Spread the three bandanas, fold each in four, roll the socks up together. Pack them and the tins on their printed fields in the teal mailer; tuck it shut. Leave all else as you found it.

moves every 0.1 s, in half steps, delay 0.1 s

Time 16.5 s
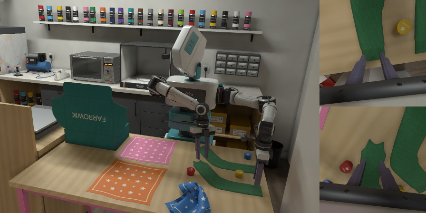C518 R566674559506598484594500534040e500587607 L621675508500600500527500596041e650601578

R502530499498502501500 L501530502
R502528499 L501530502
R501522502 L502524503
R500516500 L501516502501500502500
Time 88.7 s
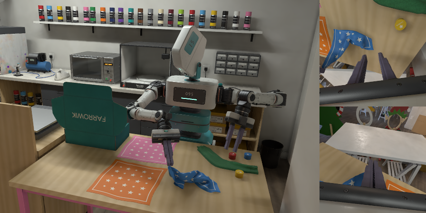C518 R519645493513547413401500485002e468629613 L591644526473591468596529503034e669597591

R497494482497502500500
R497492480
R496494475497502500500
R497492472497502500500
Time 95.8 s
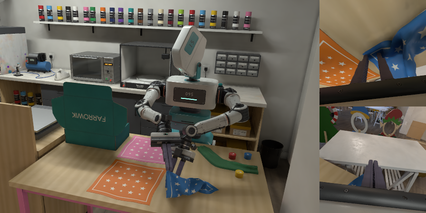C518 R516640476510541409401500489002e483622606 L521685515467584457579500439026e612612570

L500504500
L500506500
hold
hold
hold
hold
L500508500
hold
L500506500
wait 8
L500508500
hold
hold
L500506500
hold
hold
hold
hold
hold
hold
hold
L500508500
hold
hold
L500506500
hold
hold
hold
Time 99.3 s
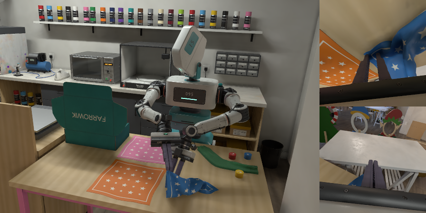C518 R516640476510541409401500489002e483622606 L521685515467584457579500439020e612612570

hold
hold
hold
L500508500
hold
hold
L500506500
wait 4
L500508500500500500493
hold
L501506502
hold
hold
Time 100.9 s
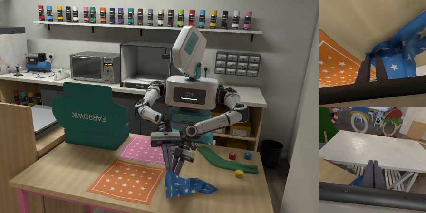C518 R516640476510541409401500489002e483622606 L521685516466584457579500439013e613612570

L500508500
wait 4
L501506502
hold
hold
hold
L500508500502500499493
L500508500502500499493
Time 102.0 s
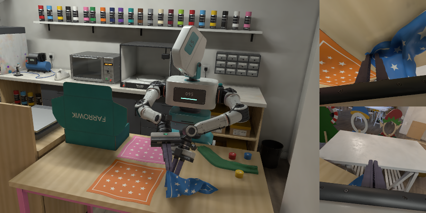C518 R516640476510541409401500489002e483622606 L521685516466584456579500439013e613612570

L501508502502500499493
hold
L500508500500500500495
L502506499
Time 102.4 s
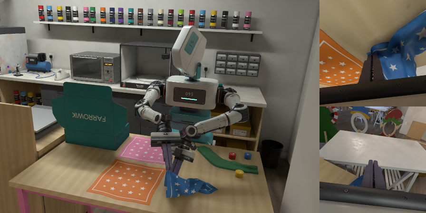C518 R516640476510541409401500489002e483622606 L521685516467584457579500439003e612612570

hold
L502508499
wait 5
L503506500
hold
hold
L502508499
hold
hold
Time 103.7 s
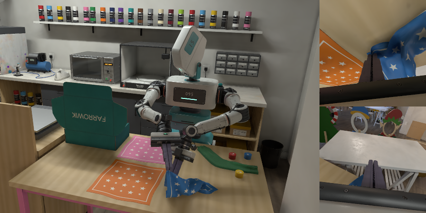C518 R516640476510541409401500489002e483622606 L521685516466583457579500439003e613612570

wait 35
R500500500 L504496499
R500496503 L510486500
R498492504 L512470499502498499500
R498488507 L517456499
R499486508 L525448496
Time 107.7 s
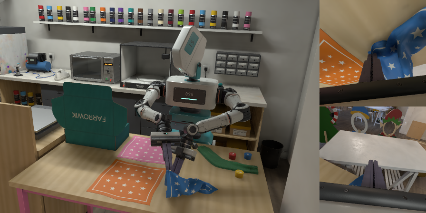C518 R516639476510541409401500489002e482622607 L523682516467584457579500439003e614610570

R497482510 L533450497
R499478511500502500500 L539450495498498501500
R499476511 L544450494
R497476510500502500500 L545452493498498501500
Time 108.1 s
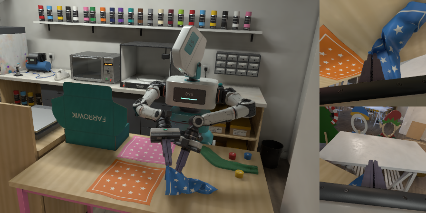C518 R516635478510541409401500490002e480621607 L530670515467584456580500440003e622604571

R497476510500502500500 L547454492497498502500
R497476510 L548456494
R497474510500502500500 L547454492498498501500
R497474510 L544454489498496501500
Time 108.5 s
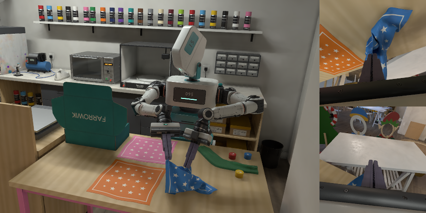C518 R515630481508541409400500491002e478620608 L540660513467582454581500441003e632600572

R499476511500502500500 L545452486496496501500
R499476511500504500500 L541450484
R500476510 L539450478497498502500
R500476510e491482502 L536450475497496502500
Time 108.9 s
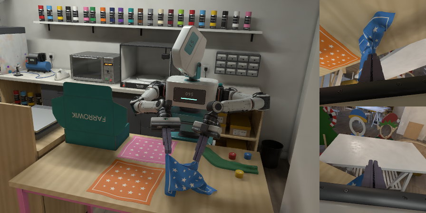C518 R515624483507541409400500493002e476617608 L550649510467581452582499442003e640596575

R500476510500502500500 L535452473497494502500
R501478512 L533450474496496501500
R501476512 L535448473496496501500
R499476511500502500500 L535448473497496502500
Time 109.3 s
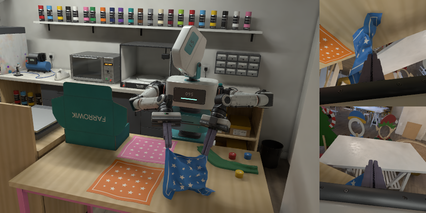C518 R515619485506541409400500494002e474614608 L558638505467579448583499445003e645593577

R499476511 L534448472495496504500
R501476512 L534448472495496504500
R501476512500502500500 L534450472496496501500
R500476510 L531448471496496501500
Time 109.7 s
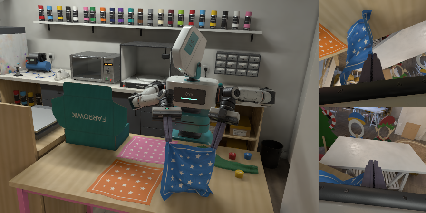C518 R515613488505541409400500495002e473612609 L565626499466577445585500447003e647591579

R503476510500502500500 L530450470495494504500
R503476510500504500500 L528450464494494505500e495482504
R504474512500504500500 L526450458492494503500
R504474512500504500500 L522452456492492503500
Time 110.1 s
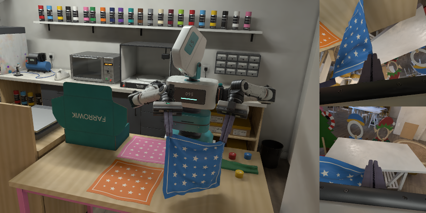C518 R515608490503541409400500497002e473609609 L572615492467574441587500450003e647588580

R506476511500504500500 L519454455492492503500
R504478509500504500500 L518458458492492503500
R500480507500504500500 L518464464492492503500
R498486507501504502500 L514472472494494502500
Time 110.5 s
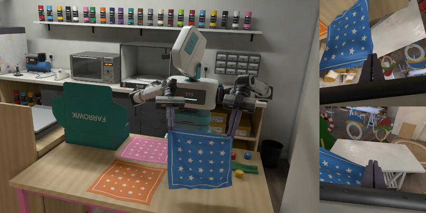C518 R517603493501540409400500499002e474606608 L576605482468570436589500455003e643585579

R495490504501504502500 L513480477496496501500
R494496502
hold
L508500497
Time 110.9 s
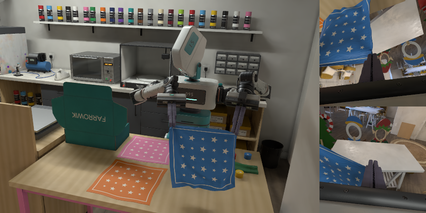C518 R518600494500541409400500500002e475605608 L577601478468568434590500456003e640584579

hold
hold
hold
hold
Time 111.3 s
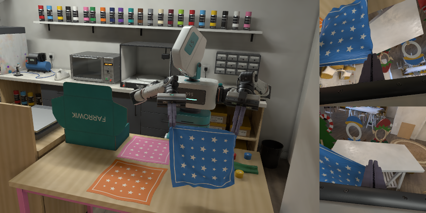C518 R518600494500541409400500500002e475605608 L577600478468567434590500456003e640584579

hold
hold
hold
hold
